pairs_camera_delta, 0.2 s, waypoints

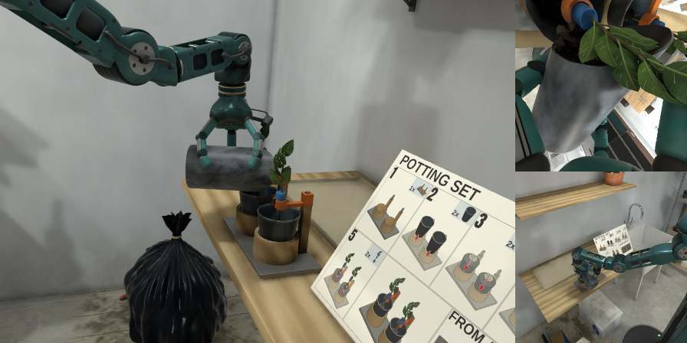R -58 -13 1006, -2 95 -30, 2 -30 -95, 102, tips 0 -74 150, 46 27 153, -44 25 153. Base. Camera 1367, 7 -94 -32

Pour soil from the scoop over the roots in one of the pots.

position x=-4 y=-4 z=+5 rotation rx=+0.4 ry=+4.4 rz=+2.1 grip=-15 thumb thumb_x=+0 thumb_y=+27 thumb_z=+2 index index_x=-13 index_y=-8 index_z=-1 middle middle_x=+10 middle_y=-6 middle_z=-2 | base forward=+0 left=+0 turn_left=+0.0
